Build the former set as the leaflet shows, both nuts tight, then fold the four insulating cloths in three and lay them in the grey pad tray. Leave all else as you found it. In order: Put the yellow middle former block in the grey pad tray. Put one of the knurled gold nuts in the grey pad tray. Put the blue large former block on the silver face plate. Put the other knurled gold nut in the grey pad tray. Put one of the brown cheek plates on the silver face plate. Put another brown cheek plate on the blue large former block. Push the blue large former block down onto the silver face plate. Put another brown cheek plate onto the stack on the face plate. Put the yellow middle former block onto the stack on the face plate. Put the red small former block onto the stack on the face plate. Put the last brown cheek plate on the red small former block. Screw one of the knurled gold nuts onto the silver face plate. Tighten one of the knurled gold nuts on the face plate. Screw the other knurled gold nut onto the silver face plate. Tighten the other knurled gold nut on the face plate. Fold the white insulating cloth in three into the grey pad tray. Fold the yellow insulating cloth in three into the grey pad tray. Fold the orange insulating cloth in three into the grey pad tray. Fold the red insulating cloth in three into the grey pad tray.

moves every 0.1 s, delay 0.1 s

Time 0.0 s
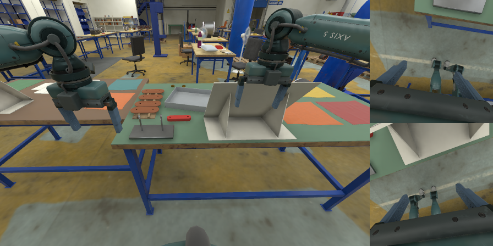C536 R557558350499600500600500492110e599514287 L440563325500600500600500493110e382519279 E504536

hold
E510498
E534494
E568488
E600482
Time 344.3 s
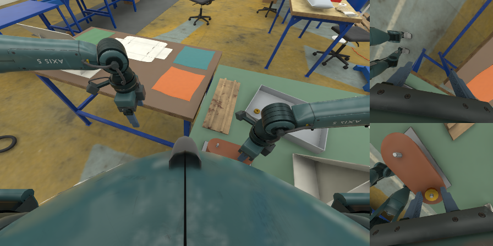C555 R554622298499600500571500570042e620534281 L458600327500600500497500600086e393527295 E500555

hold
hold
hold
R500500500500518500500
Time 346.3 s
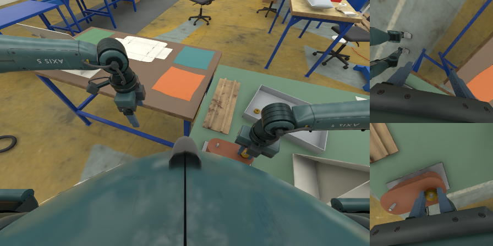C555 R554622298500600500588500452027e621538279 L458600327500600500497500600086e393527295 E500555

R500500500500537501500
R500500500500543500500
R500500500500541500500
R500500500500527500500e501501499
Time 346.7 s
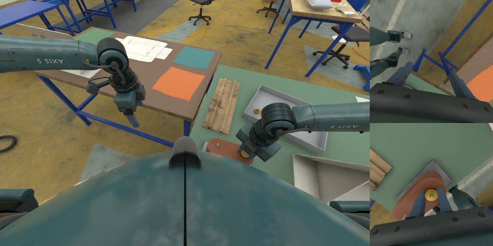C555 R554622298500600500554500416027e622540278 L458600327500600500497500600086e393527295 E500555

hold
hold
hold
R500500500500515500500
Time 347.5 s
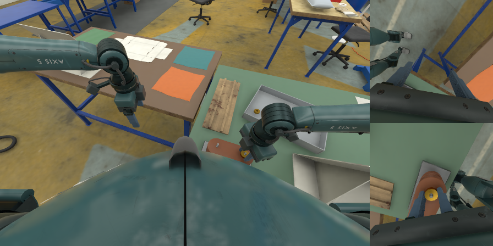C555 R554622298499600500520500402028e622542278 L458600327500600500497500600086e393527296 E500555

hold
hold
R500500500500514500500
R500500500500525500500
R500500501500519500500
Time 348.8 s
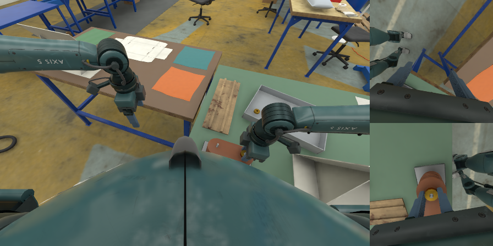C555 R554622298499600500473499404028e622543277 L458600327500600500497500600086e393527296 E500555

hold
R500500501500500500516
hold
hold
hold
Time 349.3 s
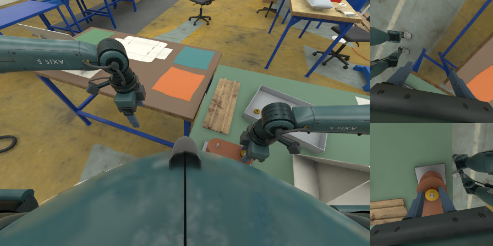C555 R554622299499600500473499404039e622543277 L458600327500600500497500600086e393527296 E500555

hold
hold
R500490500
R501481502500499500500
R506480510500497500500
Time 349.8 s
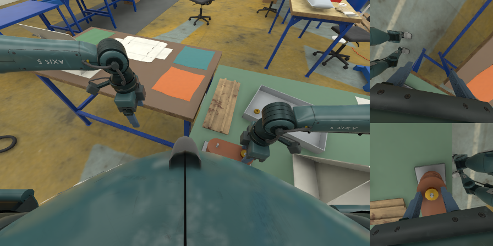C555 R554620299499600500473500404044e623542277 L458600327500600500497500600086e393527295 E500555

R512484520500495500500
R518491529500493500500
R521497534500491500500
R522499537500490500500
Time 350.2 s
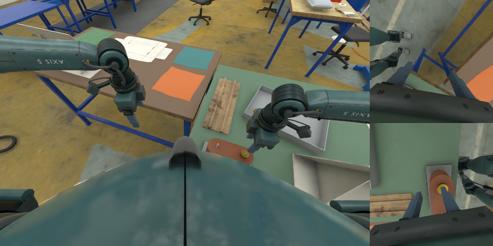C555 R559613307499600500480500402044e625539274 L458600327500600500497500600086e393527296 E500555

R522500537500490499500e498494505
R522500538500490499500
R522501538501491500500
R521503536501492500500
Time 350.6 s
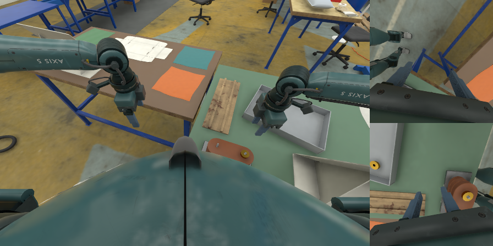C555 R568613323500600500495500400044e624537276 L458600327500600500497500600086e393527295 E500555

R521505536500492500500
R521508537500492499500
R521510537500493499500
R521510537501494500500
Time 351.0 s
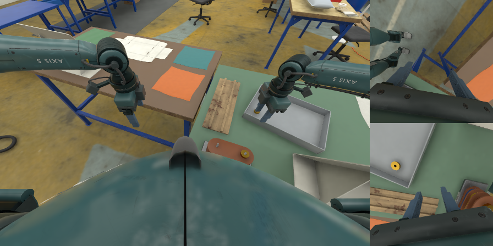C555 R578615339499600500507500400044e620538281 L458600327500600500497500600086e393527295 E500555

R521509536501494500500
R521510536500494500500
R520514534500494499500
R517519530501495499500
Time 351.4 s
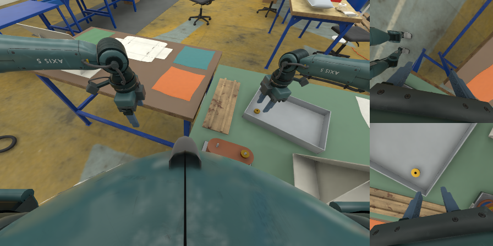C555 R587619356499600499517500401044e613541289 L458600327500600500497500600086e393527296 E500555

R514524524501496500500
R509523515500497500500
R505519508
R502511503
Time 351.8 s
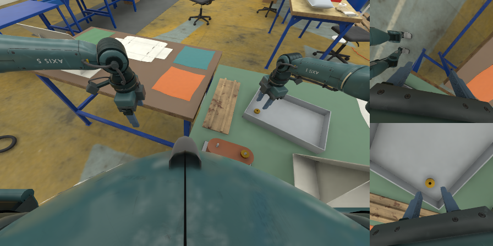C555 R593629366499600499523500403044e604548296 L458600327500600500497500600086e393527295 E500555

hold
hold
R500506500
R500514500501500499500
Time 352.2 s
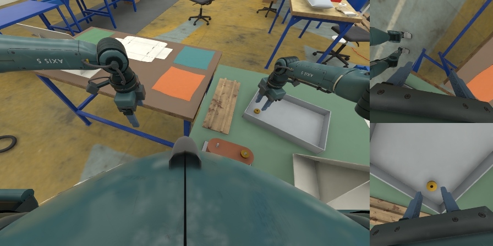C555 R593631367499600500523500403044e603550297 L458600327500600500497500600086e393527295 E500555

R500521499
R501524499
R500521499
R499514500
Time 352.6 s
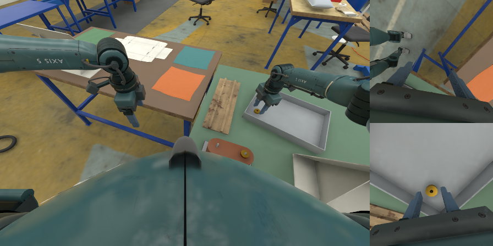C555 R593638367500600500523500403044e600554298 L458600327500600500497500600086e393527295 E500555

R500507500
hold
hold
R500500500500499500460
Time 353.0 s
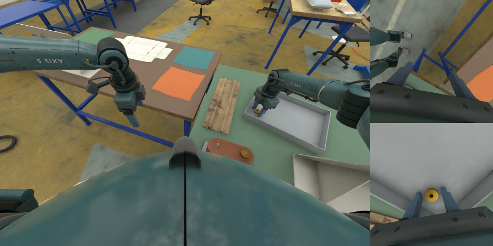C555 R593644367500600501523501403044e598557298 L458600327500600500497500600086e393527295 E500555

R500500500500499500460
R500500500500500500461
hold
hold
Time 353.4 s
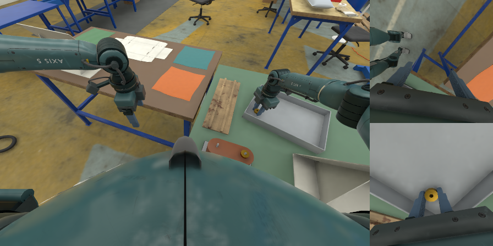C555 R593644367500600501524501403027e598557298 L458600327500600500497500600086e393527295 E500555

hold
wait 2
R500490500500499500500
R499478499500497500500
R499467498500495500500e515477496
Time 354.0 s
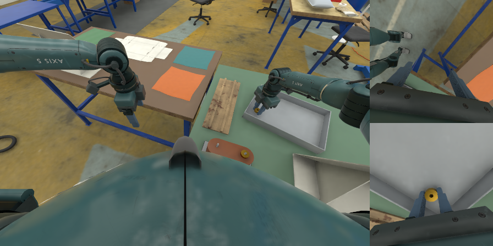C555 R593641366500600501525501403027e599556298 L458600327500600500497500600086e393527295 E500555

R498463497500493500500
R494466494499490500500
R489474490499487500500
R485481487500484500500
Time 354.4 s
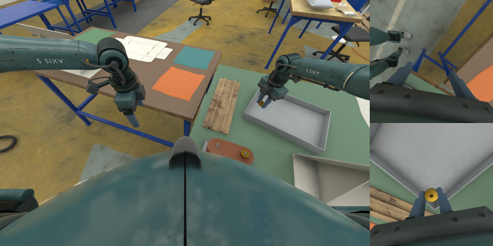C555 R591626364500600500538500407027e606546295 L458600327500600500497500600086e393527295 E500555

R483487485500483500500
R481490483499483500500
R481491483500482500500
R481491483500482500500
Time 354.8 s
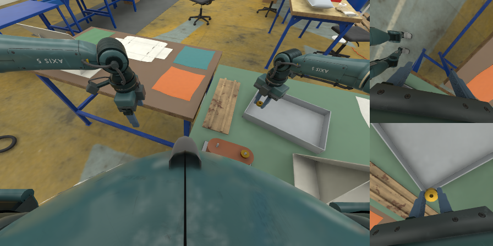C555 R583620357501600501560500420027e611542291 L458600327500600500497500600086e393527295 E500555

R481490483499482500500
R480490484499483500500
R480491484500483501500
R481490483500482501500
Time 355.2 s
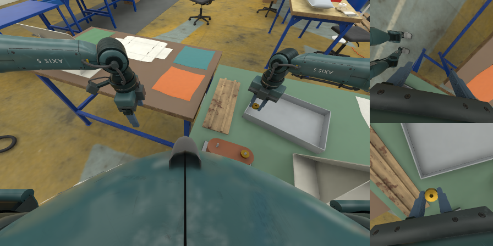C555 R576616351501600500578500437027e614539289 L458600327500600500497500600086e393527295 E500555

R481490483499483500500
R480490483499483500500
R481491484500482500500
R482492484500482500500e501492500
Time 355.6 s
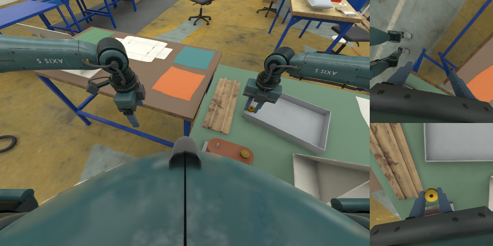C555 R566612342500600500593500463027e615538287 L458600327500600500497500600086e393527295 E500555

R482493483500483500500
R481494483500483500500
R483496484499482500500
R483498484499482500500
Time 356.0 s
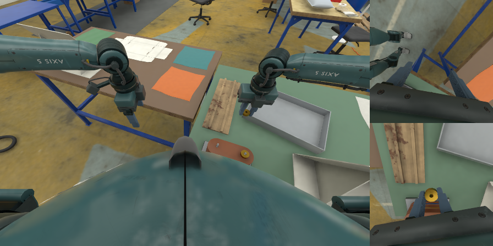C555 R558609335500600501599500490027e615535288 L458600327500600500497500600086e393527295 E500555

R483499484500483500500
R483499484500482500500
R484498484500482500500
R484498484500483500500
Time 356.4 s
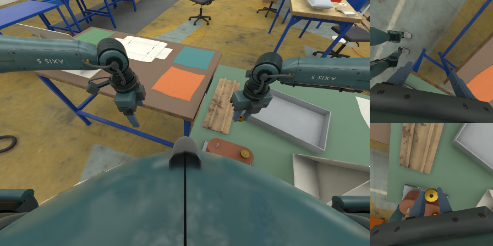C555 R551608328500600501598500517027e614535289 L458600327500600500497500600086e393527296 E500555

R484499484499483500500
R484499484499483500500
R484498484500482500500
R484498484500482500500
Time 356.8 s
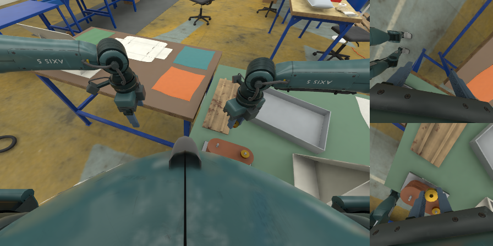C555 R544608321500600500590500543027e612535291 L458600327500600500497500600086e393527295 E500555

R484498485500483500500
R483499484500483500500
R484499484500482500500e491495508
R484499484499482500500
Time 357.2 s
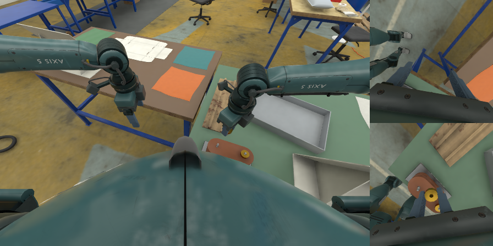C555 R537607314500600501575499566027e608535294 L458600327500600500497500600086e393527295 E500555

R485498485499484500500
R487498488500487500500
R491499492500491500500
R496500496500495500500
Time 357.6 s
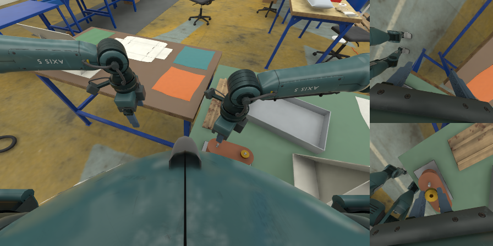C555 R531607308500600500559499581027e604534298 L458600327500600500497500600086e393527295 E500555

hold
hold
R500503500
R500507500
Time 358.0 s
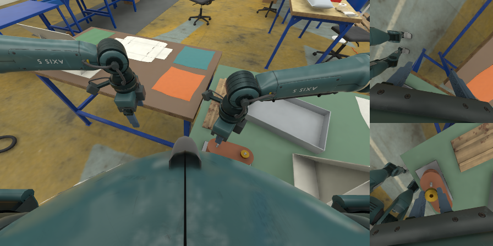C555 R530607307500600500556499583027e603534298 L458600327500600500497500600086e393527296 E500555

R500511500
R500514499
R500515499
R501514500500501501500
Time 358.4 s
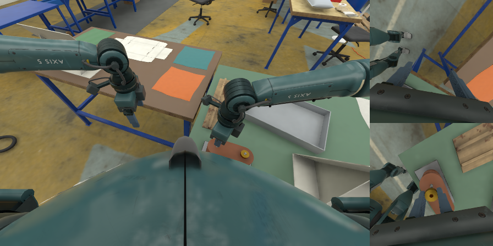C555 R530612307500600500556500583027e602537299 L458600327500600500497500600086e393527295 E500555

R501511500
R500508500
R500504500
hold
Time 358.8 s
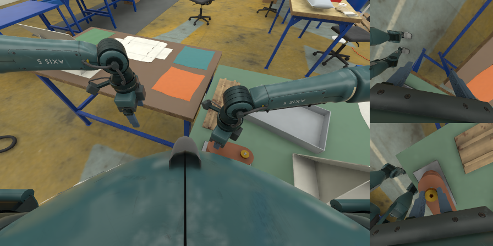C555 R530617307499600500557500582027e602539299 L458600327500600500497500600086e393527295 E500555

hold
R500501500
R500502500
R500503500
R500503500
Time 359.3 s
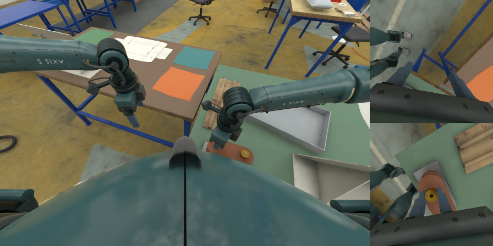C555 R530617307499600500557500582027e602540299 L458600327500600500497500600086e393527295 E500555

R500502500
hold
hold
R500502500
R500504500
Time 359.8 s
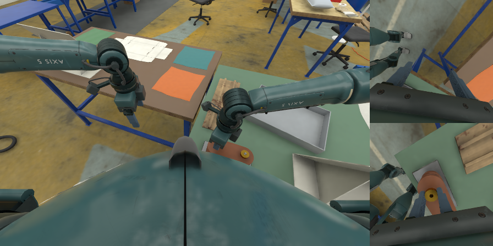C555 R530618307499600500557500582027e602540299 L458600327500600500497500600086e393527295 E500555

R500504500
R500504500
R500504500
R500504500
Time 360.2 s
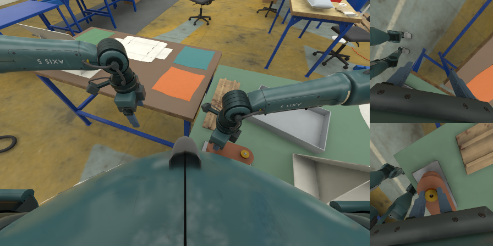C555 R530620307499600500557500582027e602541299 L458600327500600500497500600086e393527295 E500555

R500503500
R500502499
hold
hold
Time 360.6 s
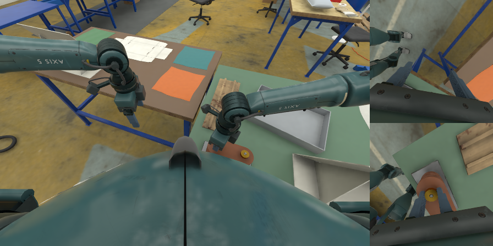C555 R530621307499600500557500582027e602542299 L458600327500600500497500600086e393527295 E500555

R500501499500519500500
R500501499499538500500
R500501499499545500500
R500501499500546500500e501504499
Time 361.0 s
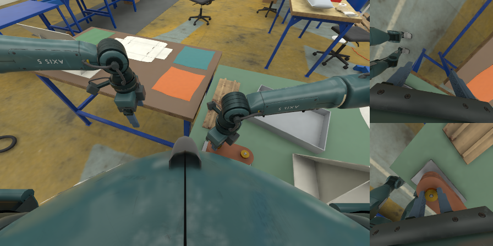C555 R530621307500600500583500556027e602544298 L458600327500600500497500600086e393527296 E500555

R500501499500546500500
R500501499499546500500
R500501499500546501500
R499501499500546500500
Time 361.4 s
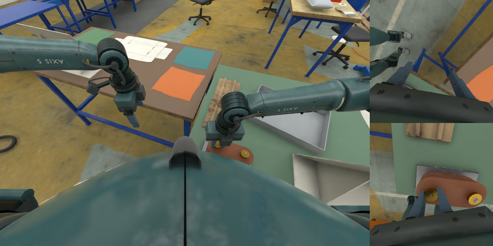C555 R530621307500600500599500489027e603546298 L458600327500600500497500600086e393527295 E500555

R499501499499546500500
R499501500500546501500
R499501500500546501500
R499501500500546501500e501505498
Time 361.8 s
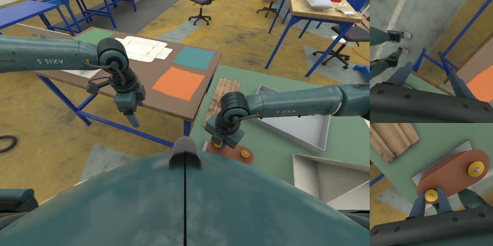C555 R530621307500600500569500428027e603550297 L458600327500600500497500600086e393527296 E500555

R499501500500546501500
R499501500500546501500
R499500500500546501500
R499500500500542501500
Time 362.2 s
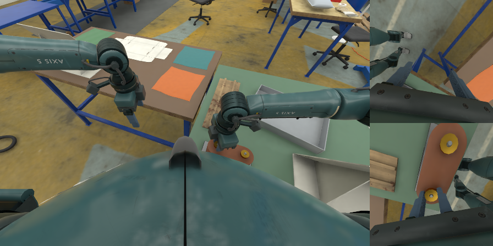C555 R530621307500600500515500401027e603553296 L458600327500600500497500600086e393527295 E500555

R499500500500526501500
hold
hold
hold
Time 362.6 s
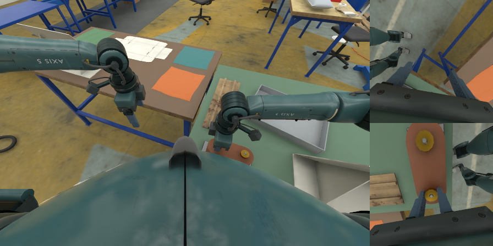C555 R530621307500600500475500403027e604555295 L458600327500600500497500600086e393527295 E500555

Re500491503
Re498480507
Re496474509
Re493471510
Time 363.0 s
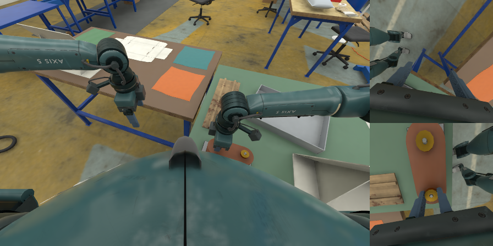C555 R530621307500600500475500403027e603551296 L458600327500600500497500600086e393527295 E500555

Re491470510
Re490471509
Re488469508
Re485470508
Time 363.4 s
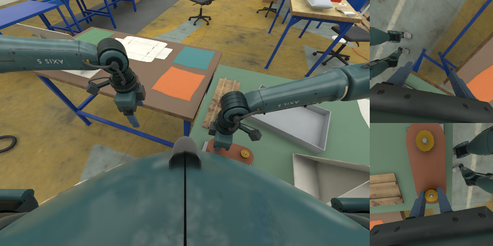C555 R530621307500600500475500403027e600538300 L458600327500600500497500600086e393527296 E500555

Re484470507
hold
hold
hold
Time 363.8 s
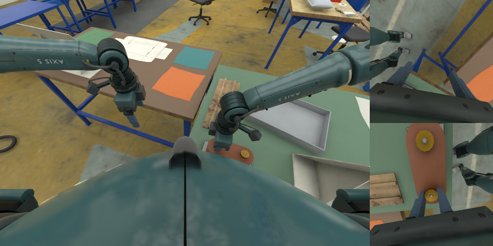C555 R530621307500600500475500403027e594527303 L458600327500600500497500600086e393527296 E500555

hold
R499500500500519500500e501500500
R499500500500537500500
R499500500500542501500
R499500500500543501500e502504499
